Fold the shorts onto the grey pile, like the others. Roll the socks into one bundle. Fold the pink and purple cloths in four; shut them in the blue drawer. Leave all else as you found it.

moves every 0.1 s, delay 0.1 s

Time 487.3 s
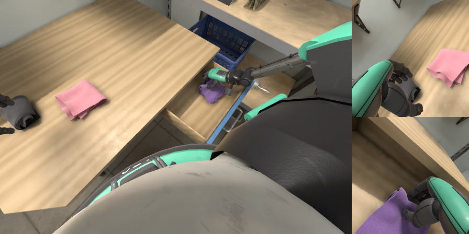C567 R550650360484598513423479561018t515530625i520563625m504563625r487564621l473565609e604536308 L395586281495599513536514408062t515491625i521414626m504414626r487414622l472412609e389527170 E470562

Rt500498500i501501500m500502500r500501500l500502500
Rt500498499i501503500m500504500r500504500l500504500
R500499500e503503495
Rt500499500i500502501e503502496
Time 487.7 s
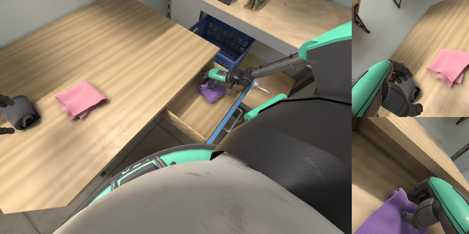C567 R550650360483598513423479561023t515528624i521565625m504566625r487566621l473568609e604536308 L395586281495599513536514408062t515491625i521414626m504414626r487414622l472412609e389527170 E470562

Rt500498500i500503500m500502500r500502500l500503500
Rt500496500i500504500m500504500r500504500l500505500
R500499500t500496500i500504500
hold
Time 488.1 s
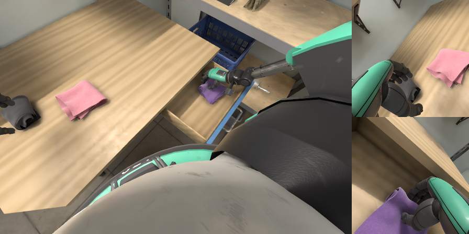C567 R550650360483598513423479561030t515525624i521569625m504570625r487570621l473572609e605537307 L395586281495599513536514408062t515491625i521414626m504414626r487414622l472412609e389527170 E470562

Rt500498500i500502500m500502500r500502500l500501500
Rt500495500i500504500m500504500r500504500l500504500
R501499499i500504500m500504500r500504500
hold
